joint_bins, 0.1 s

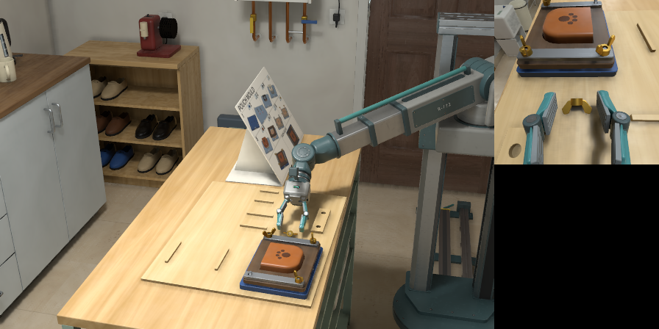R joints 56 75 90 89 64 -54 93, 589 -513 37, 87 1 -50, 1 -100 0, 51. Torso joints 676. Base. Camera 2163 -218 996, -87 -23 -43, -25 97 -2

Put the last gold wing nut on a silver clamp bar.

128 128 128 128 128 128 128 134 128 128 128 128
